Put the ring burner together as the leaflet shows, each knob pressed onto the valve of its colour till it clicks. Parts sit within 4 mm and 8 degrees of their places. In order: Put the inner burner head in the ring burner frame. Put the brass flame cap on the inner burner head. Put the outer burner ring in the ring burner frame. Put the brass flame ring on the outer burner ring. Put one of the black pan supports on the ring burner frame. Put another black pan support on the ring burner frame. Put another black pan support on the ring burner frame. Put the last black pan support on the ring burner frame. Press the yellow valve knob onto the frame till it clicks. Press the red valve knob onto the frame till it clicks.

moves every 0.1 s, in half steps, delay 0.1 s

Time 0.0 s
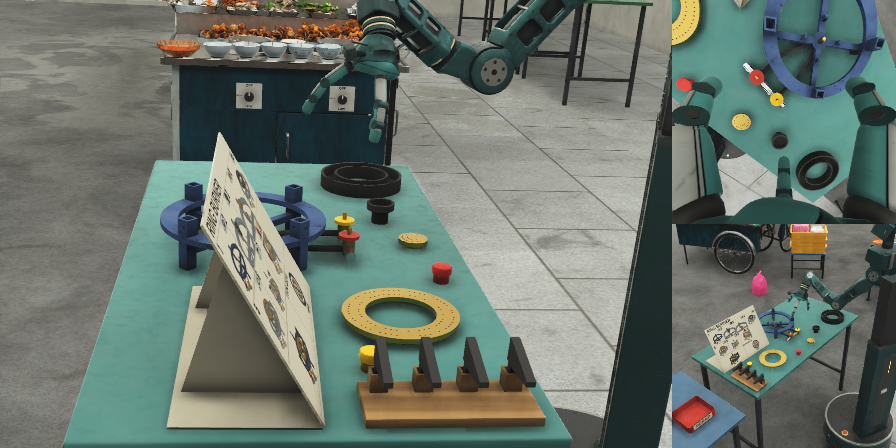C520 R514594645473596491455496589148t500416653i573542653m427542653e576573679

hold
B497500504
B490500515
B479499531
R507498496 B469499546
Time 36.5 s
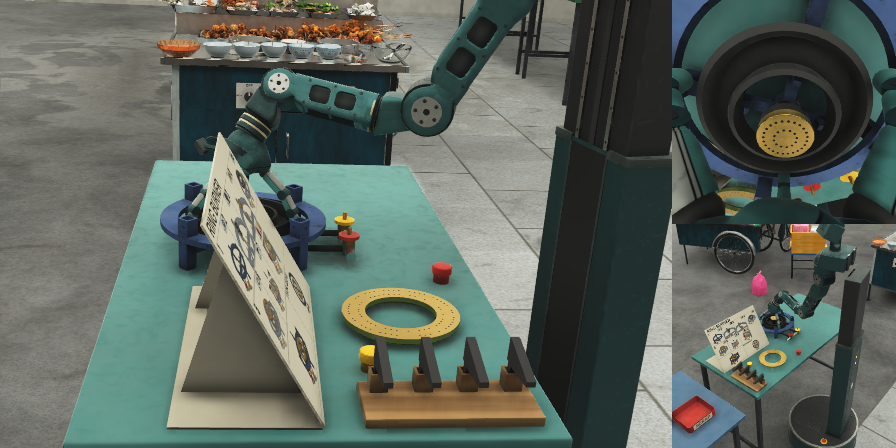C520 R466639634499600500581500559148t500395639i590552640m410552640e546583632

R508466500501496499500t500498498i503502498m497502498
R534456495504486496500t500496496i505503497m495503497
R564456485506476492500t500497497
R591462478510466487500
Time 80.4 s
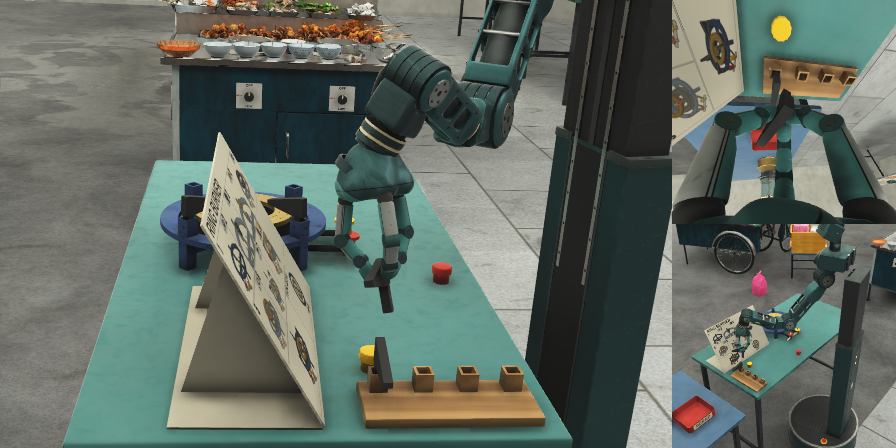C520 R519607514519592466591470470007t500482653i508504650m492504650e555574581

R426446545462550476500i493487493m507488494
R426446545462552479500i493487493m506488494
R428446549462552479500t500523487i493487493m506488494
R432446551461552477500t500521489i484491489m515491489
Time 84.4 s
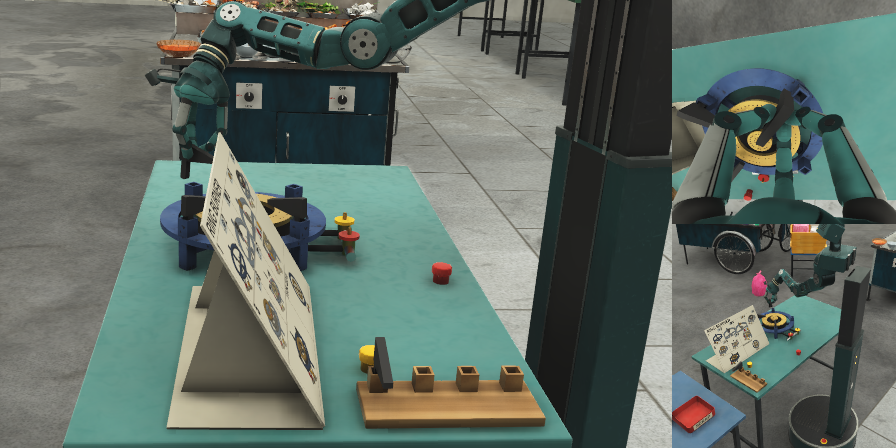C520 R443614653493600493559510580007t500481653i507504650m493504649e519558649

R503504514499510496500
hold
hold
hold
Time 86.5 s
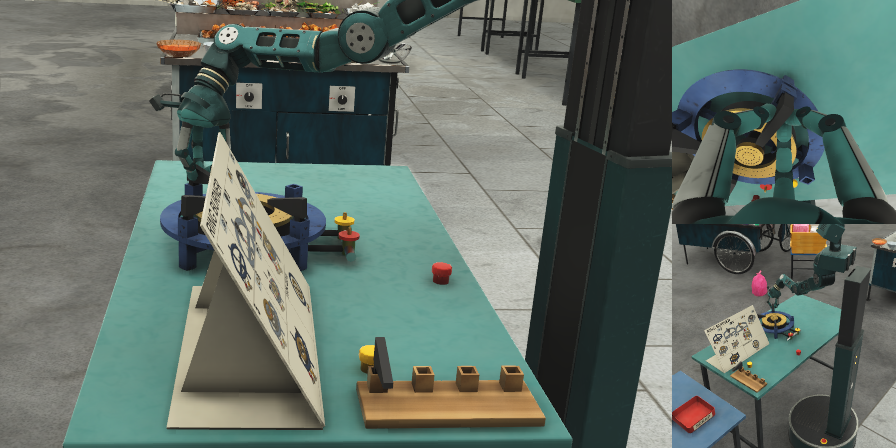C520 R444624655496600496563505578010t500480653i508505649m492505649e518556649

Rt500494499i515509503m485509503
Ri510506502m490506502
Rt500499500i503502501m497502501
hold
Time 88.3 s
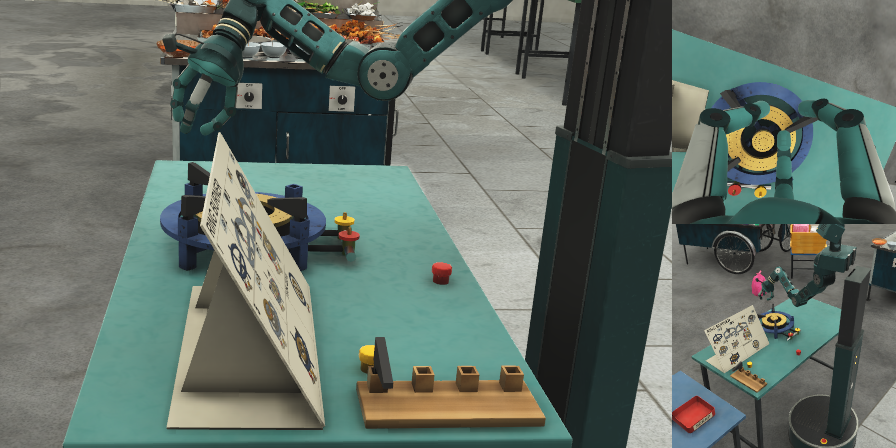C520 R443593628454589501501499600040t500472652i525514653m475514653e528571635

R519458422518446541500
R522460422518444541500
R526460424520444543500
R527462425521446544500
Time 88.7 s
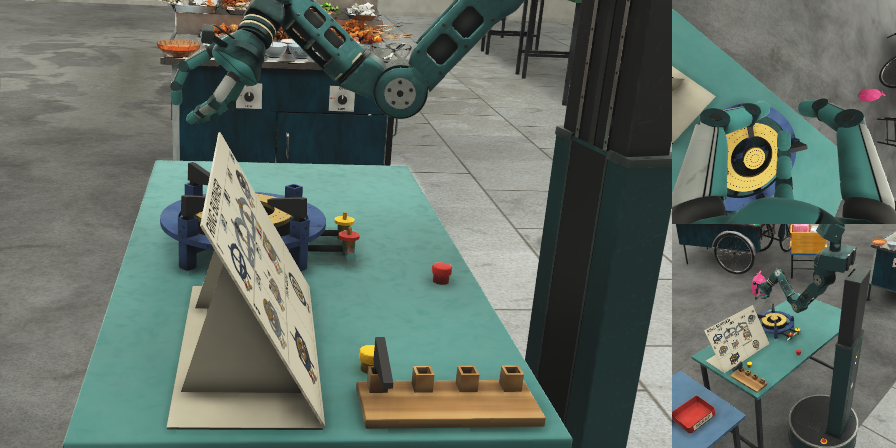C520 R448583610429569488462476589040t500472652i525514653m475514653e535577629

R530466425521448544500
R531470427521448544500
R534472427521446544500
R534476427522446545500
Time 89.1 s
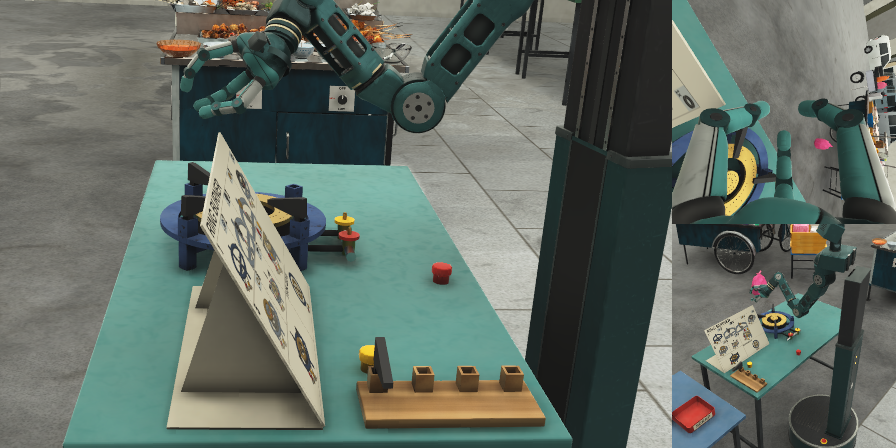C520 R453576596419550471446452569040t500472652i525514653m475514653e541581625

R537482427522448545500
R540490427524448544500
R543494427527448544500
R544502425530448541500
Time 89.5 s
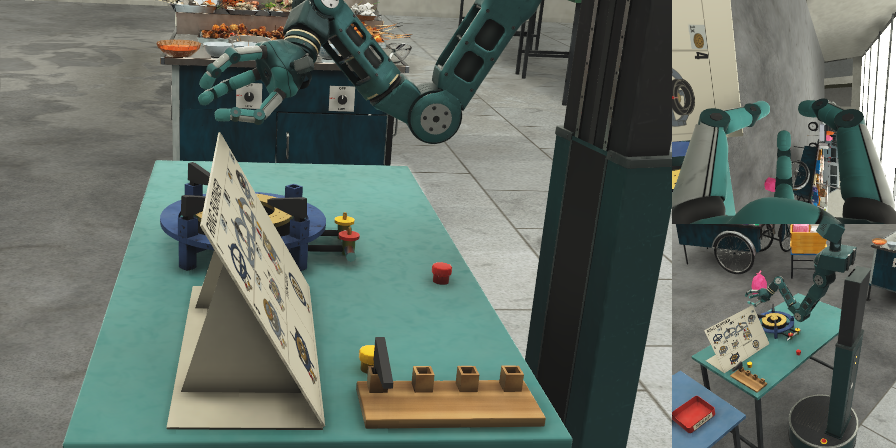C520 R461573580421531447446424536040t500472652i525514653m475514653e548584622

R546510427531448540500
R544518428532446538500
R547526428534446537500
R548534430534448534500
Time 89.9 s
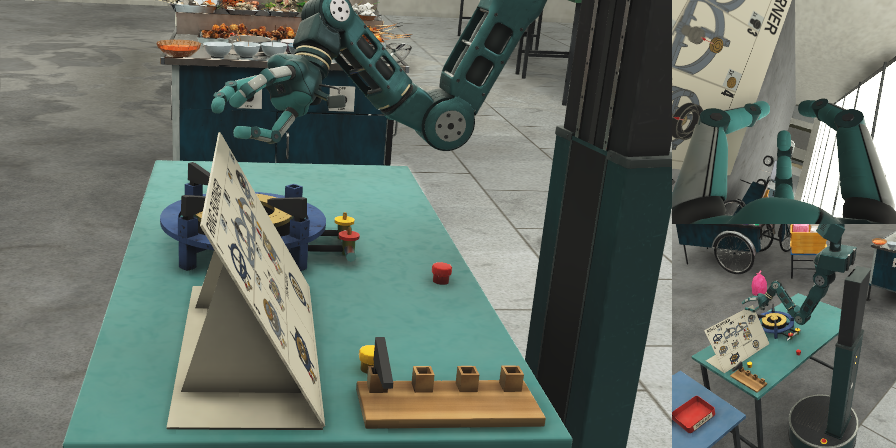C520 R473577562440527425466406494040t500472652i525514653m475514653e551586618

R548540432534448534500
R548544435535448533500
R548548435537448531500
R550552437538446530500
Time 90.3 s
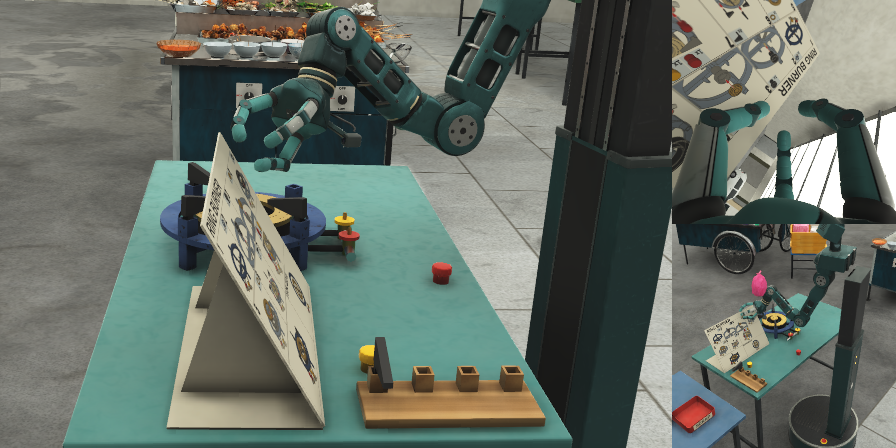C520 R483587548463537415496407462040t500472652i525514653m475514653e554586613

R550552439537446528500
R550552442535446530500
R550550442534446531500
R550550442534444531500
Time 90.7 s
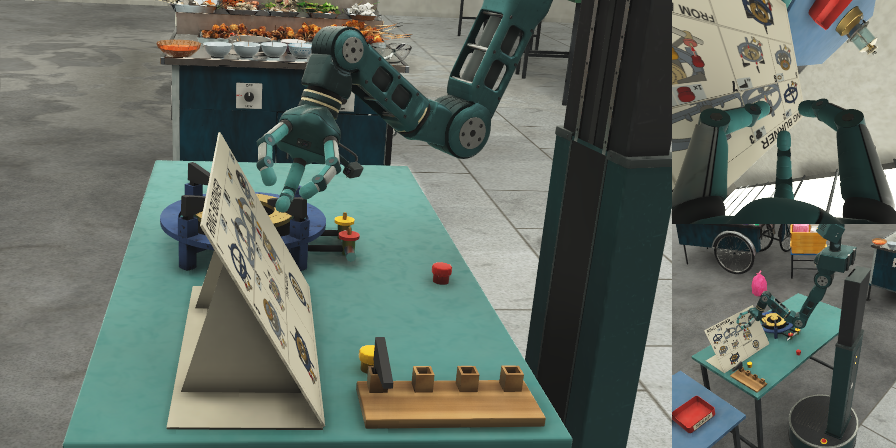C520 R493597537484551415528420447040t500472652i525514653m475514653e556586607

R548548444534444531500
R548546444534444531500
R550544445532444533500
R551542444531444534500
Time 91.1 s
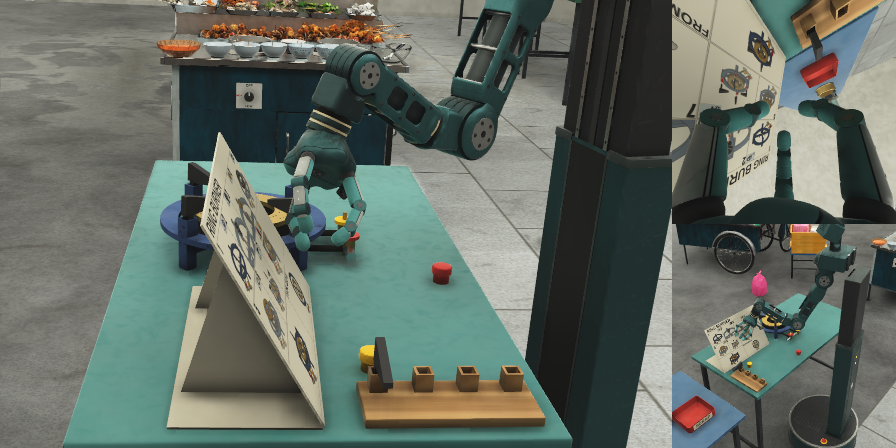C520 R503607526503569428565444449040t500472652i525514653m475514653e557584600

R551544444531444534500
R550542445531444534500
R550540445528444534500
R551540449528444534500
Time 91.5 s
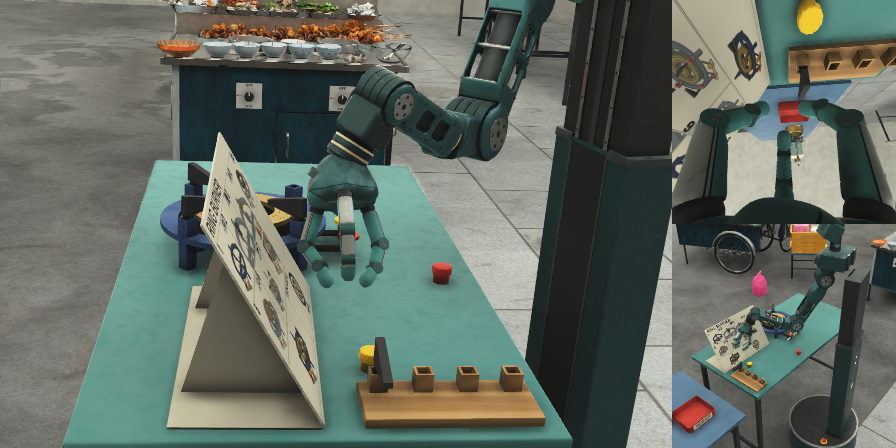C520 R515618513510586451594476477040t500472652i525514653m475514653e561582592

R551536452528448534500
R545532461524456530500
R538526468520464523500
R527518479514474517500
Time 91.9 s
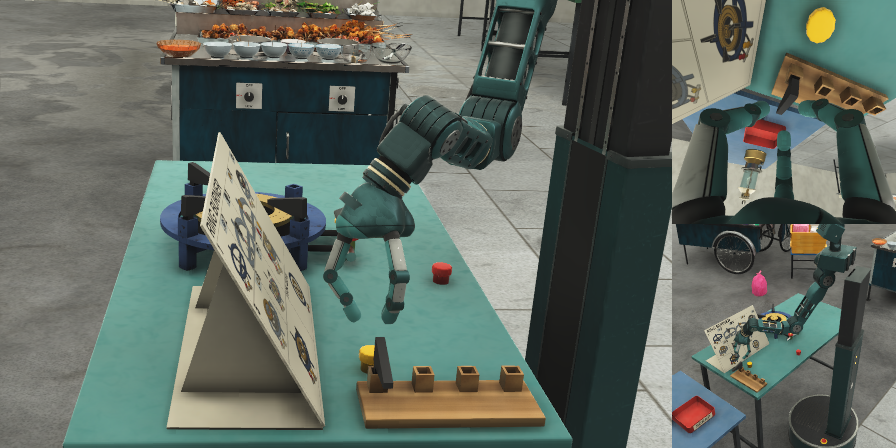C520 R524624506505595469600497505040t500472652i525514653m475514653e565580585

R518512487508482511500
R509506494504490507500
hold
hold
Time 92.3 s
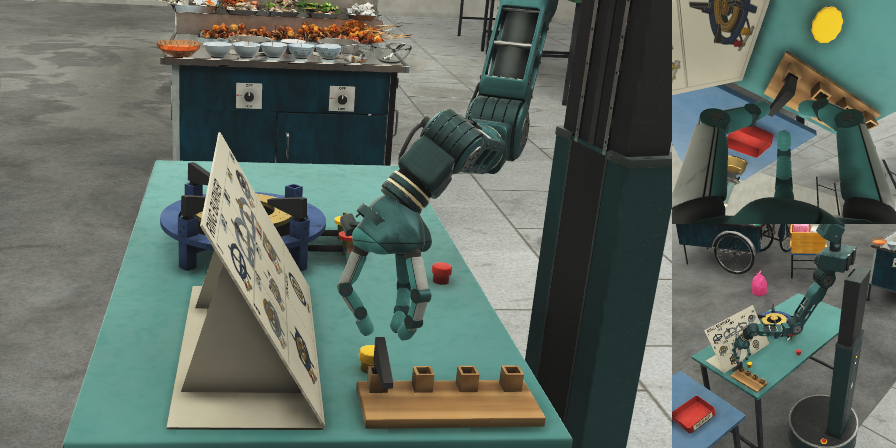C520 R525626505502596472599501511040t500472652i525514653m475514653e567579583

hold
R499522501500502497500
R497540500
R497544500
R497532500
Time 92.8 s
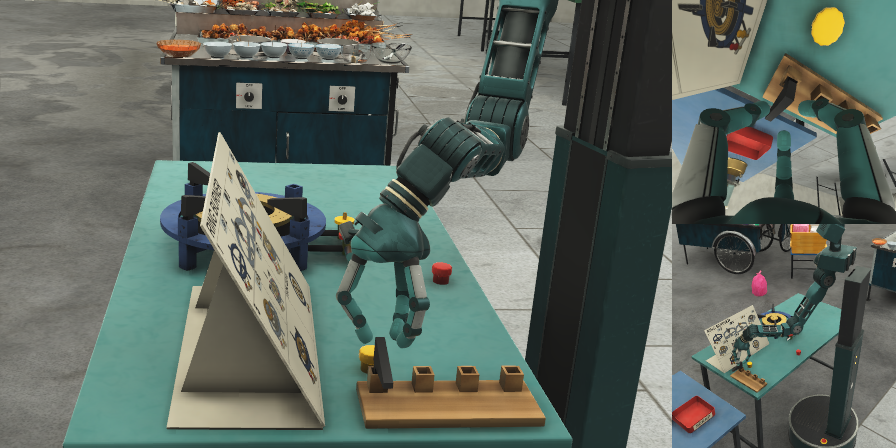C520 R525632505503596472599500510040t500472652i525514653m475514653e567579583

R500526500
R501522501t500502500i497498500m503498500
R500516500t500508500i492495500m508496500
R500510500t500512500i489493500m511494500
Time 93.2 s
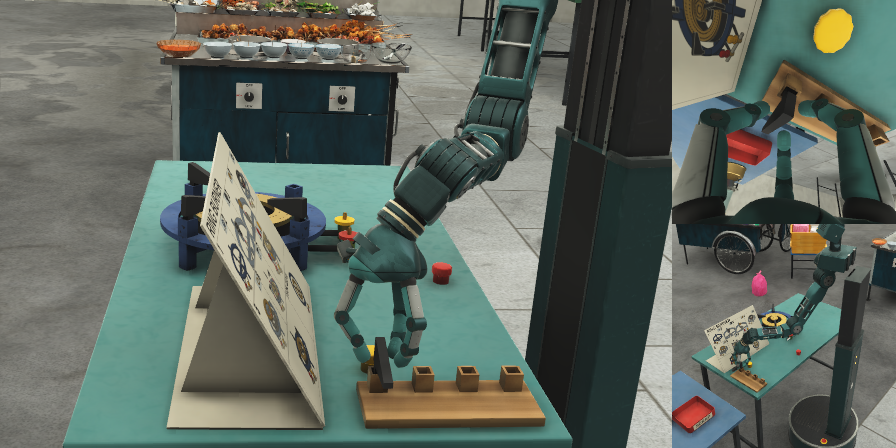C520 R525637505503596472599500510035t500474652i522513653m478513653e567580584

Rt500512500i488493499m511494499
Rt500504500i497498499m503498499
Rt500504498i493496496m507496496
Rt500511494i486492491m514492492
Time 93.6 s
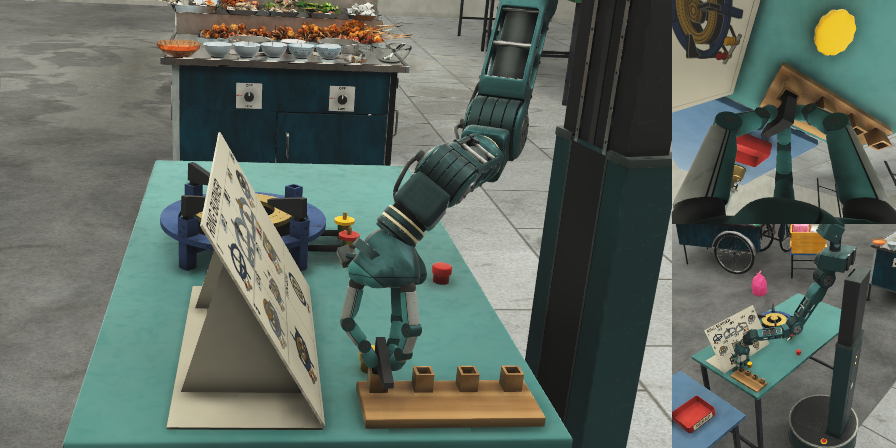C520 R525637505503596472599500510017t500482653i514508652m486508652e567580583

Rt500516491i480488487m519489488
Rt500517491i484491490m515491491
Rt500520489i487492492m512493493
Rt500519491i490493494m509493495
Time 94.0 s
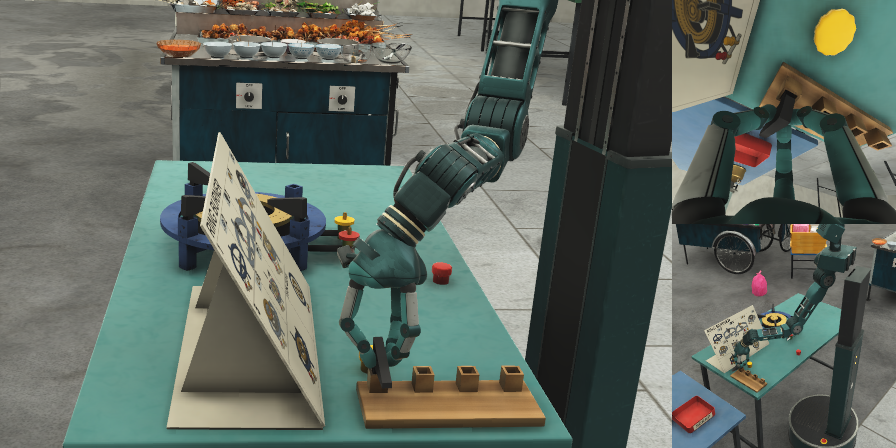C520 R525637505503596472599500510007t500481653i507504649m493504649e567580584

R500496500t500519490i490492494m509493495
R500484500i491492494m508493494
R499470501t500520490i491491493m508492494
R499456501i491491493m508492494
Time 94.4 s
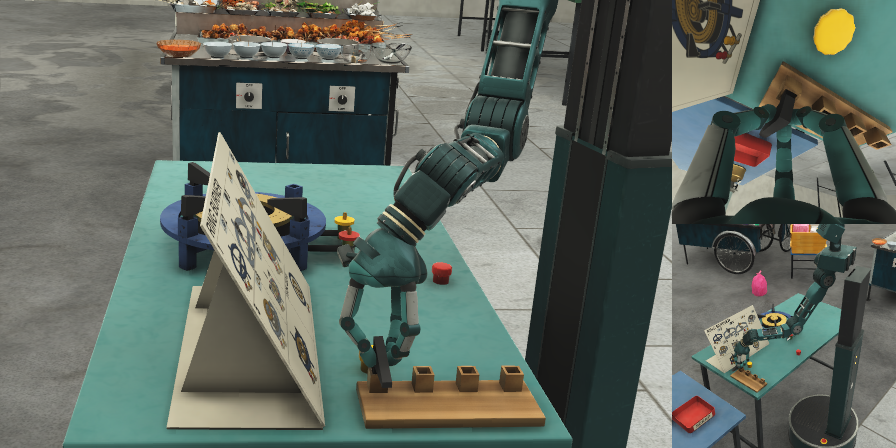C520 R525635505503596472599500510007t500481653i507504649m493504649e567580584

R494450508i492490493m507491494
R481452532500504497500i492490493m507491494
R467462561500508494500t500520489i493489493m506490494
R453472589499510493500i493489494m506490495
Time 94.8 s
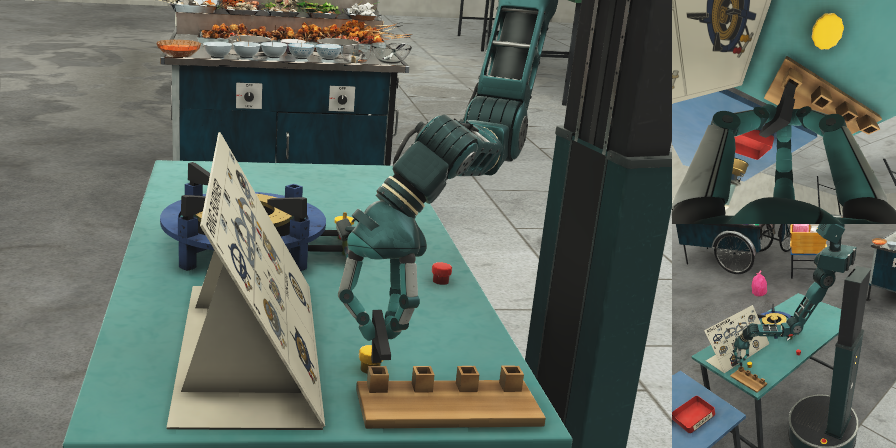C520 R522625511504596472600498507007t500481653i507504649m493504649e566581587

R446476604499512493500i494489494m506490495
R447478614500512494500t500521489i494489494m505489495
R451476616499512496500i494488494m505489495
R454476616499512499500i495488495m505489495
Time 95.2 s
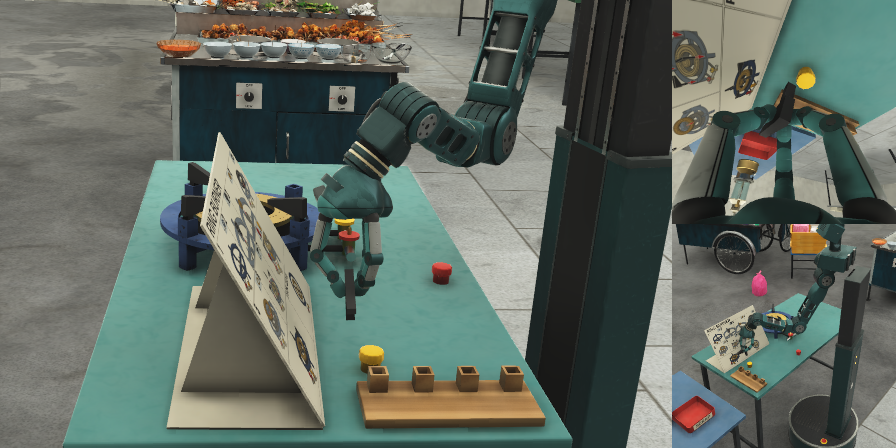C520 R511620534506595470600494499007t500481653i507504649m493504649e564586600

R454474616500514500500i495488495m504489495
R456472614500514503500t500521488i495488494m504489495
R456470614500514503500i496488494m503489495
R457468613500514506500i496488495m503489496
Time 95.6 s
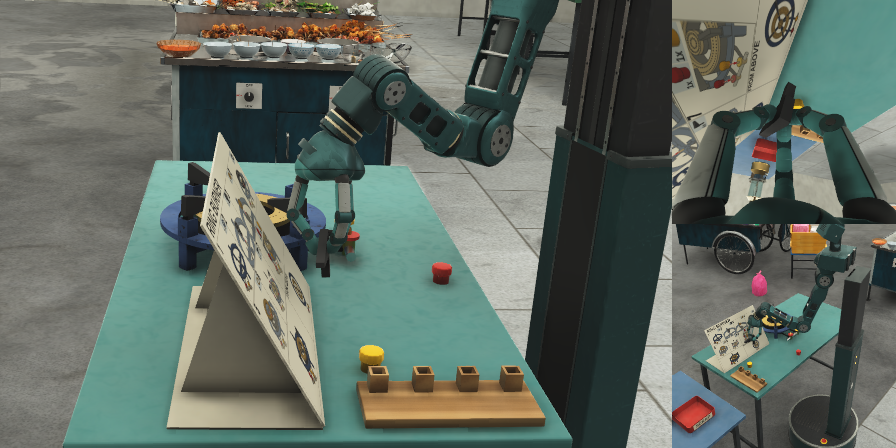C520 R502615558502595469599495489007t500481652i508504649m493504649e565589610

R457468616500516508500i497487495m502489496
R460468616500518508500t500522488i497487495m502488496
R463468616500518508500i497488496m502488496
R467470617500518508500i497488496m502488496
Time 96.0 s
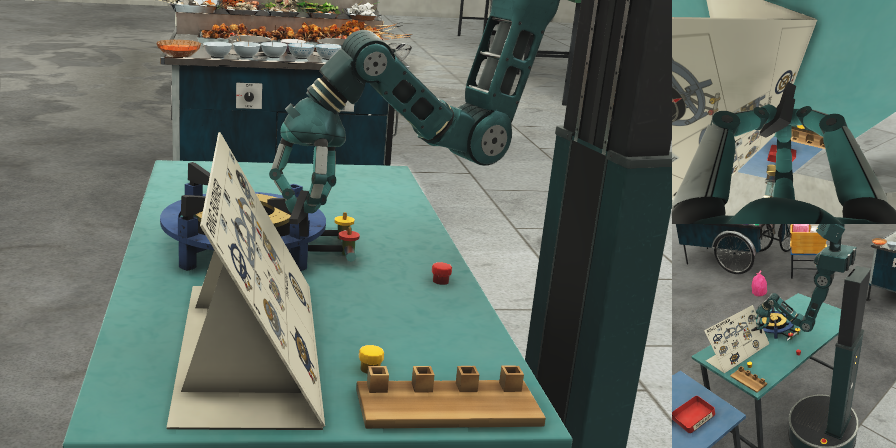C520 R493608582492595468597500477008t500482652i508504649m492504649e566590617

R468472619500518508500i497488496m502488496
R473478620500520508500i497487495m502488496
R478484623503522508500i497487495m502488496
R484496623503522506500i497487495m502488496
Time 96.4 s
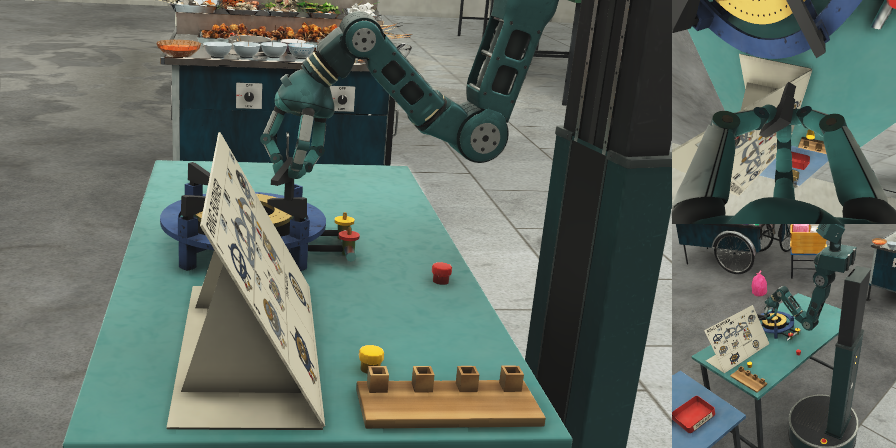C520 R488604607483594470593506464008t500482652i508504649m492504649e566591623

R490504623503522506500i497487495m502488496
R495518623501524501500i497487495m502488496
R498528620503524500500i497487495m502488496
R502536616501524499500i497487496m502488497
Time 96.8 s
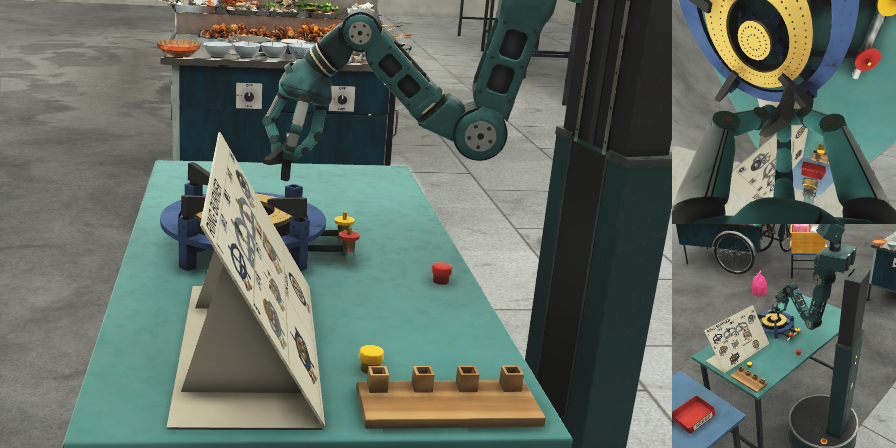C520 R486606629477594474587507451008t500482652i508504649m492504649e568591628

R505538608501522499500i497487496m502488497
R507534592500520500500i497487496m502488496
R505526576501516501500i497487495m502488496
R504516555501512501500i497487495m502488496
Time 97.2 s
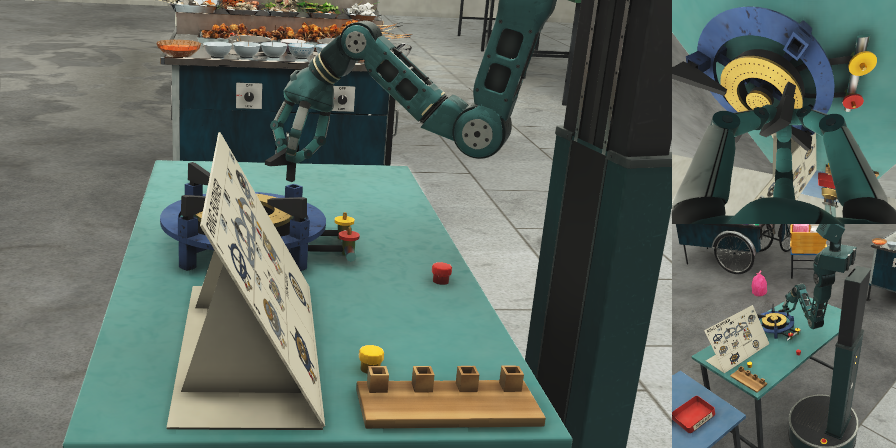C520 R487614652473594477578507437008t500482652i508504650m492504650e570591631

R503508537501508501500i497487495m502488496
R503504517i497487495m502488496
Ri497487495m502488496
Ri497487495m502488496
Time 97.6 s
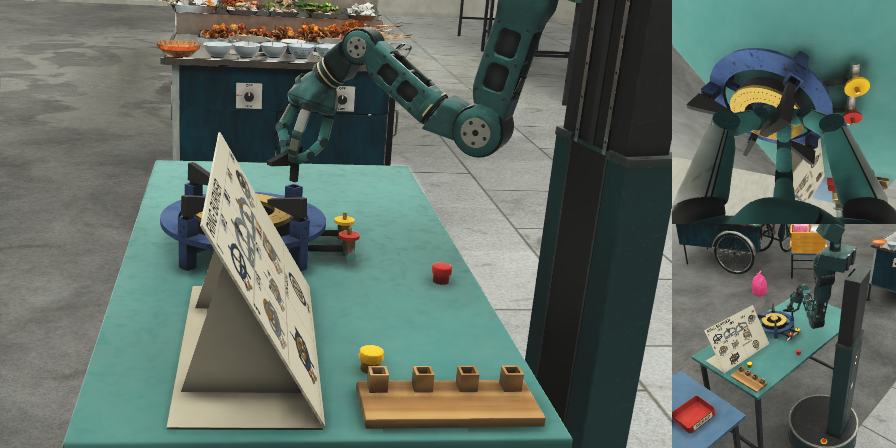C520 R488615657472594479575508435008t500482652i508504650m492504650e571591632

Ri497487495m502488496
R500500500i497487496m502488496
R499504501494498497500i497487496m502488496
R497508503490494493500i497487496m502488496
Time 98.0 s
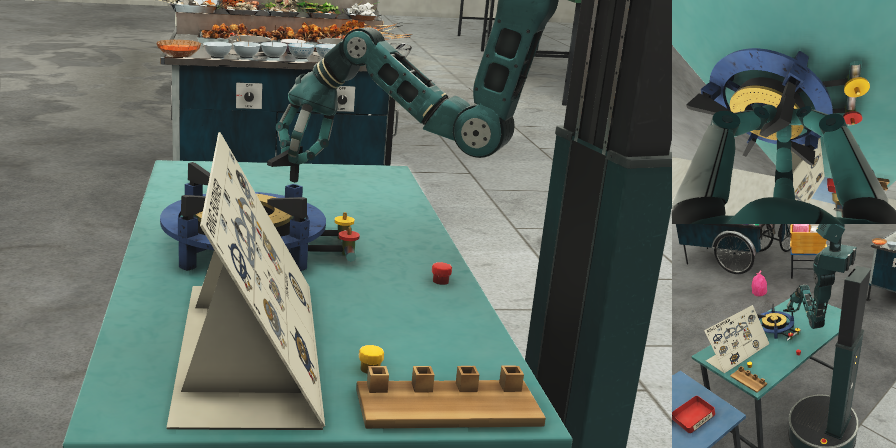C520 R488616657473594478576506435008t500482652i508504650m492504650e570591632

R497510503i497487495m502488496
R500516500i497487495m502488496
R501522499i497487495m502488496
R501524499i497487495m502488496
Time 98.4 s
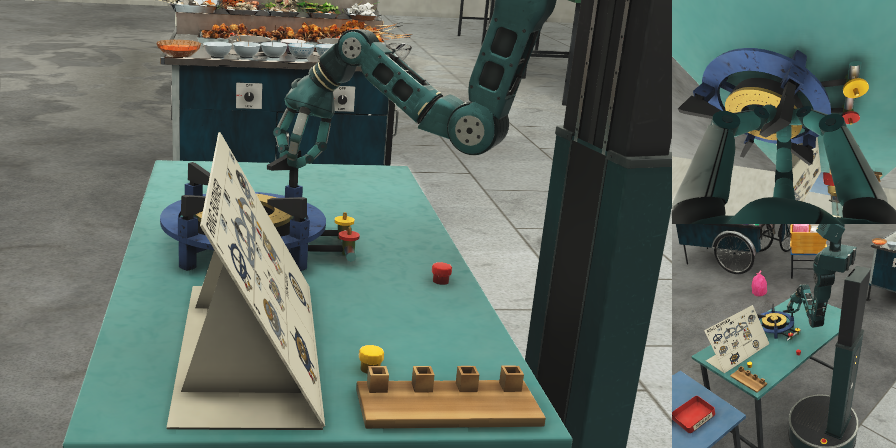C520 R487619658476593474577502437008t500482652i508504650m492504650e569591633

R501524499i497487495m502488496
R500524500i497487495m502488496
R500520500i497487495m502488496
R500512500i497487495m502488496
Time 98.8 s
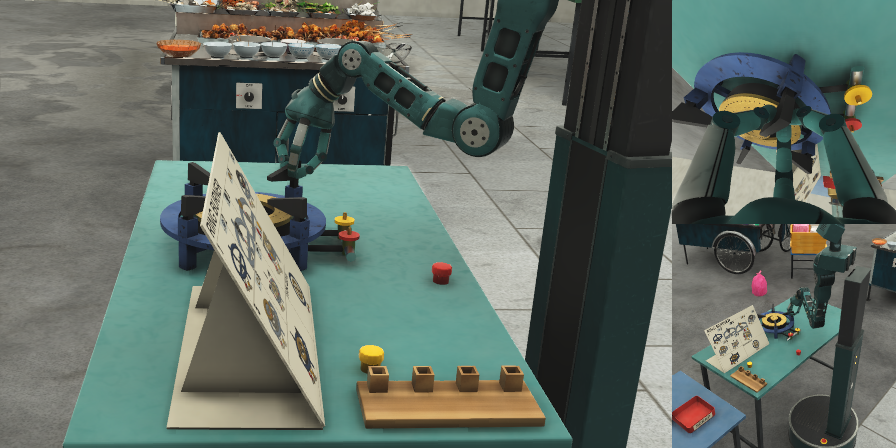C520 R487624657476594474577502437008t500482652i508504650m492504650e571591632

R500504500i497487495m502488496
Ri497487495m502488496
Ri497487496m502488496
Ri497487496m502488496
R500500500t500517491i497491496m504494497
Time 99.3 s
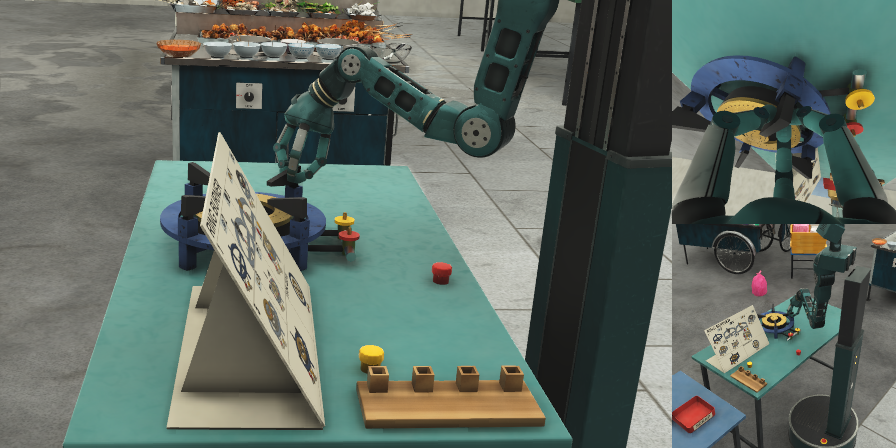C520 R487625657476594474577503437008t500482652i508504650m492504650e571591632

Rt500506498i499497499m501497499
Rt500499500i501500500m499500500
Rt500499500i501501500m499501500
Rt500499499i502501500m498501500
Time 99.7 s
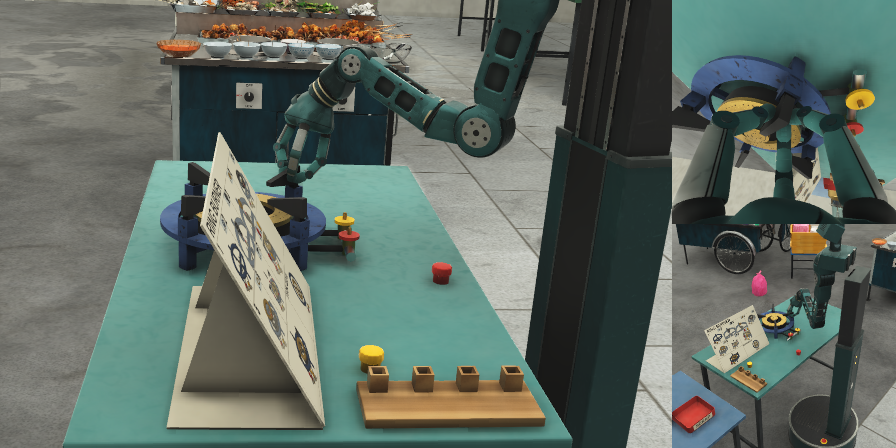C520 R487625657476593474577503437010t500479653i508505650m492505650e571591632

Rt500499499i503502500m497501500
Rt500495499i508505501m492505501
Rt500494500i512507502m489507502
Rt500497500
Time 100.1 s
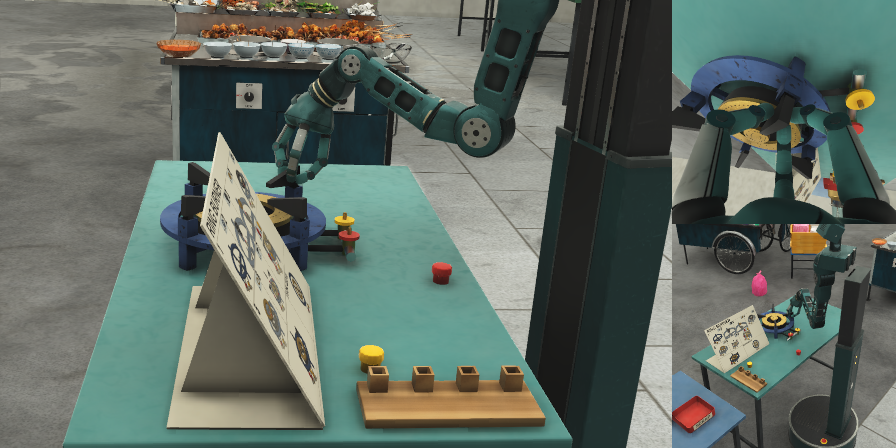C520 R487625657476593474577503437028t500474652i517510651m483510651e571591632

Rt500501501i506503502
Rt500502500m498501501
hold
hold
R501482499
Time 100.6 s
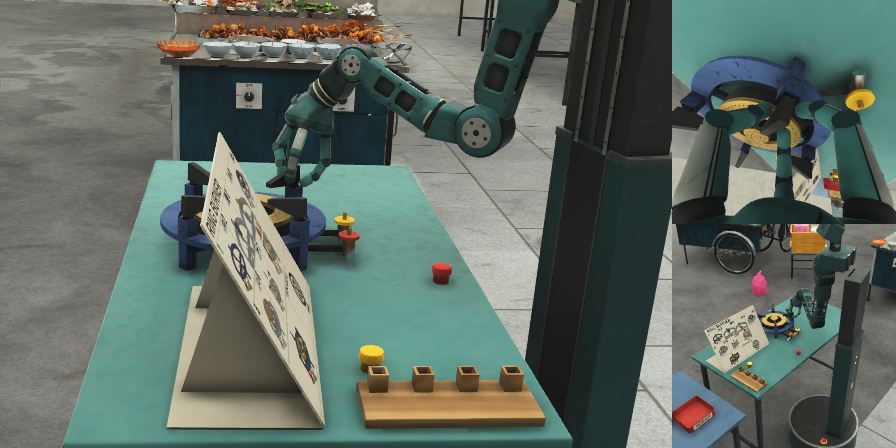C520 R487625657476593474577503437032t500475652i521512652m479512652e571591632

R501464490501498499500t500497500i503501500m497502500
R503454463504490496500t500491500i507504500m492505500
R507454428509482492500t500490500i509505500m490506500
R513462397513476490500m493504500
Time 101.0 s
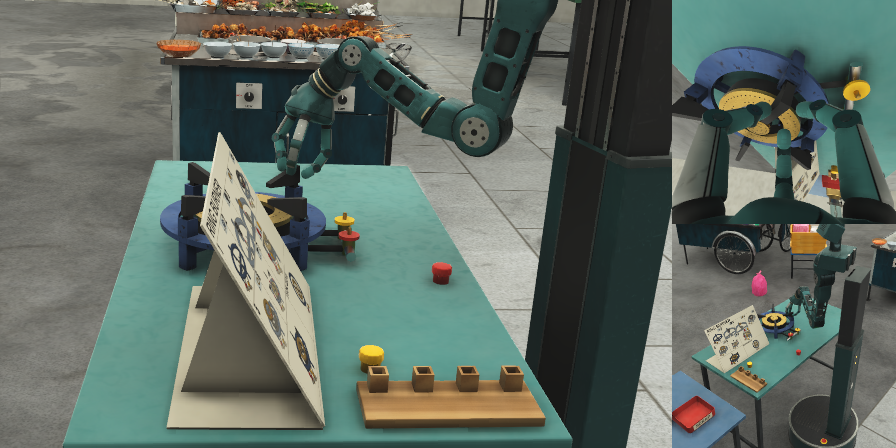C520 R488617650480595476581502442046t500468652i526515652m473515652e569591631

R519474380514472489500m496502500
R523484373514470489500
R526488373513470490500
R526494376511470492500
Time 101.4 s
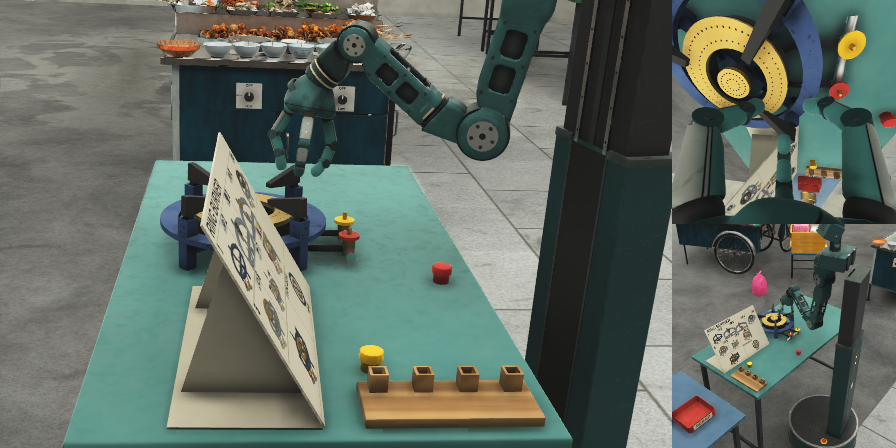C520 R493613625491598484591502460054t500465652i530517652m469518652e570591626

R526500376510468493500
R525506374507468493500
R526514373506468494500
R527522374504466496500
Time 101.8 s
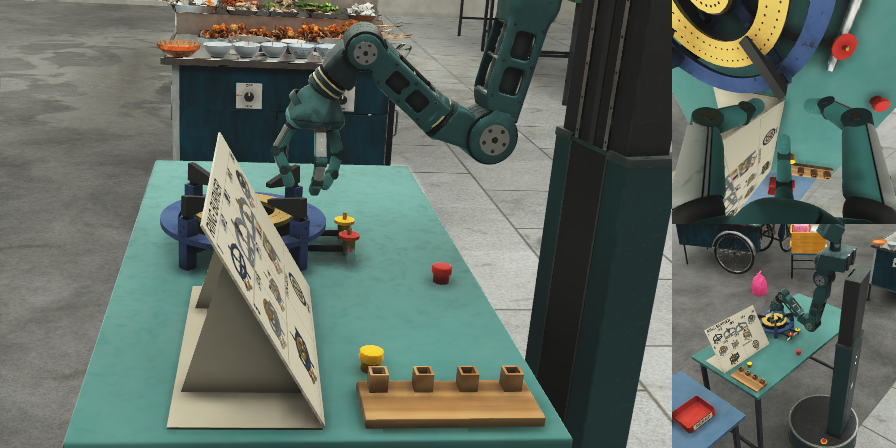C520 R498613602498599489598499478054t500465652i530517652m469518652e569591620

R529530376504466496500
R532538381504466496500
R533544386503466497500
R536548386501466499500
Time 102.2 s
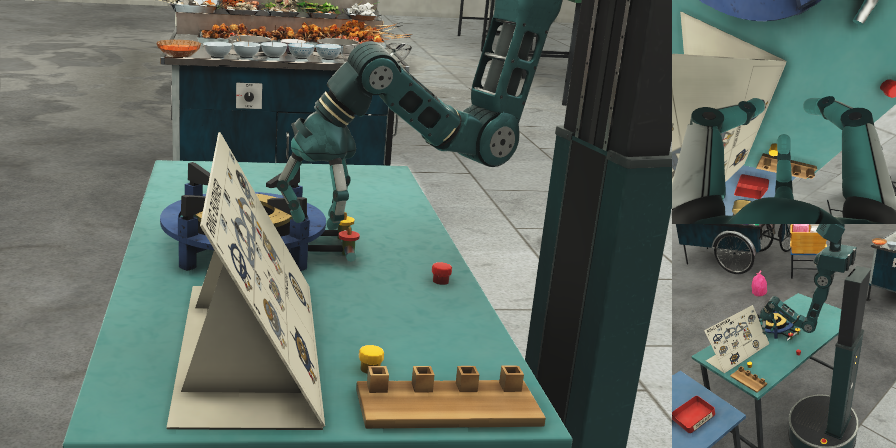C520 R505621574503600494600497506054t500465652i530518652m469518652e569590614

R539548386503466500500
R539546386503466500500
R539542386503466503500
R540540387501466504500
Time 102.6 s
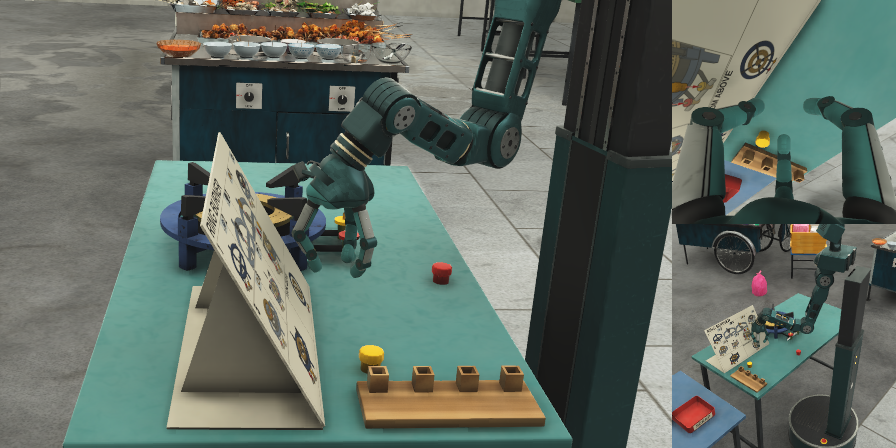C520 R512630554504600498596496527054t500465652i530518652m469518652e568589606

R540538393500468506500
R536532408499472504500
R530524425499478504500
R520516446499484501500
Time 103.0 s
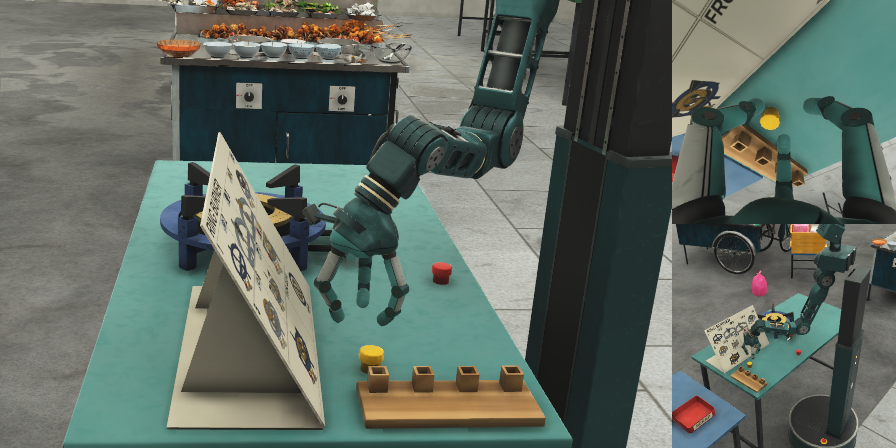C520 R519637533501600500588499547054t500465652i530518652m469518652e568586597

R513512465499490501500
R506506483499494501500
hold
hold
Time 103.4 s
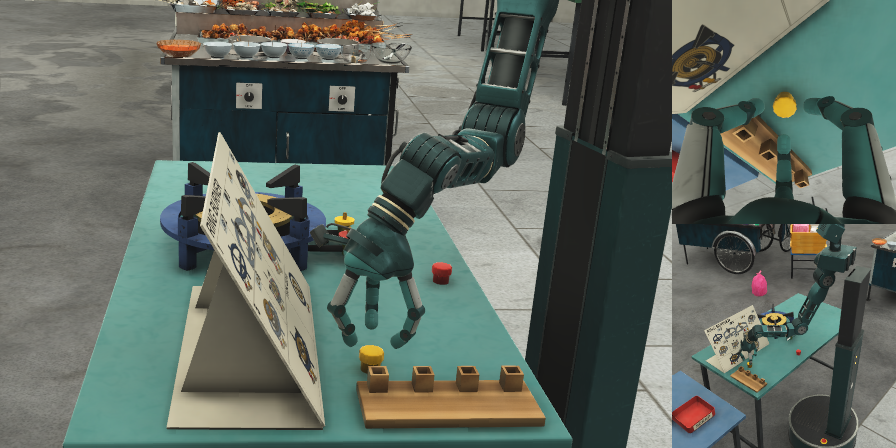C520 R522639526500600500585500553054t500465652i530518652m469518652e568585594

hold
hold
R500514503
R500528503
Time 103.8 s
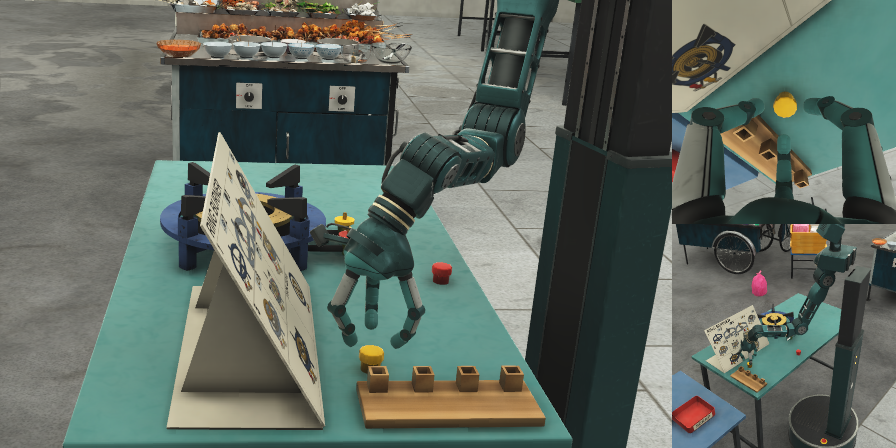C520 R522640526500600500585500553054t500465652i530518652m469518652e568585594

R500534503
R500532503t500503500i498499500m502499500
R500524500t500508500i493496500m507496500
R500514500t500512500i490494500m510494500
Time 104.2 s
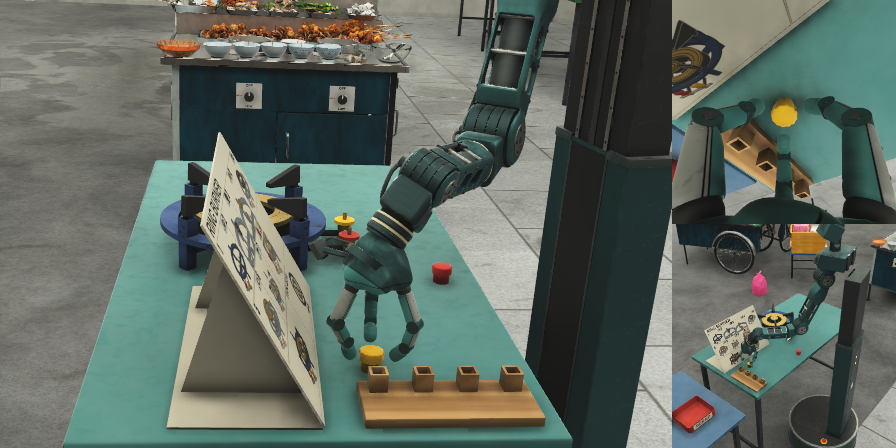C520 R522646527500600500585500553052t500466652i530517652m470517652e568585594

Rt500512500i490494500m510494500
R500502500t500510500i490494500m510494500
Rt500510496i487493494m513493494
Rt500523487i470483480m530483480
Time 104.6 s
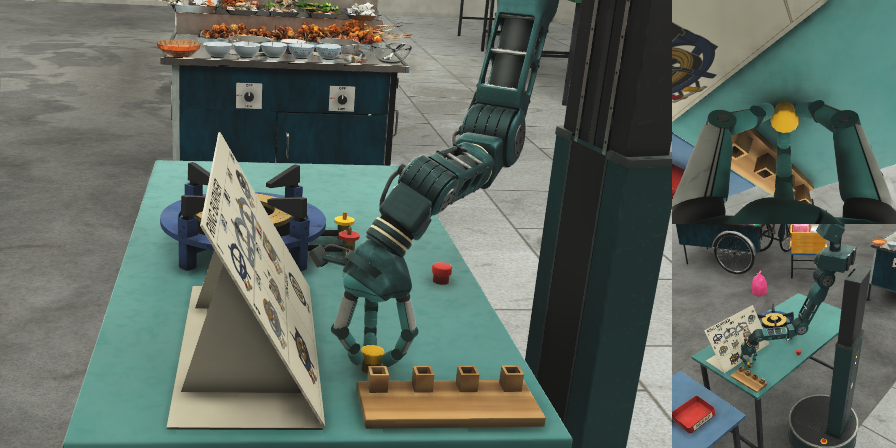C520 R522647527500600500585500553029t500479653i520512653m480512653e568585594

Rt500535475i457475460m542476461
R500500500t500537473i456475457m543475458
Rt500536474
hold
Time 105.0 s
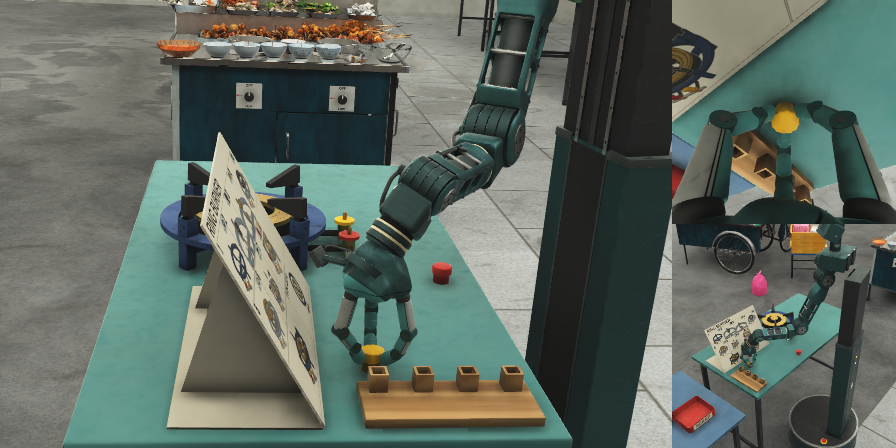C520 R522647527500600500585500553025t500481651i519511652m481511651e568585594

R500496500t500535475
R500484500
R500470500
R501464501
